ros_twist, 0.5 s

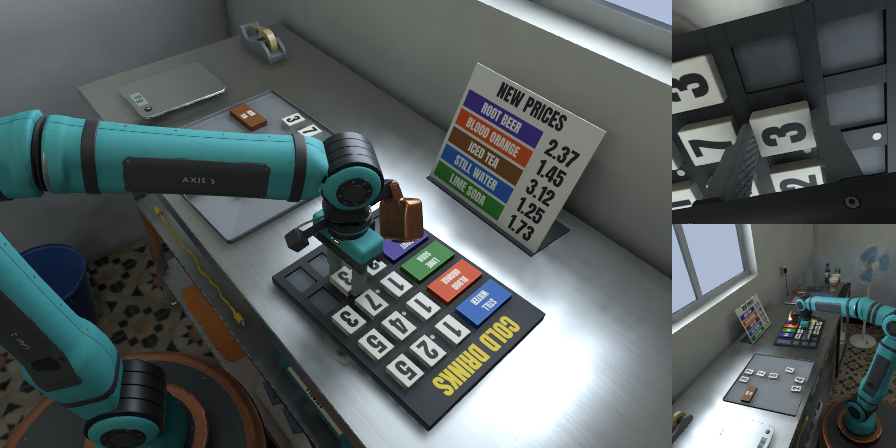R 422 -222 33, 0 0 -100, -2 100 0, 43. Camera 32 -649 730, 46 54 -70, 76 -65 0

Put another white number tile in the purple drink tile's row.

twist: {linear: {x: 0.000, y: 0.000, z: 0.022}, angular: {x: 0.00, y: 0.00, z: 0.00}}
gripper: {position: 0.033}
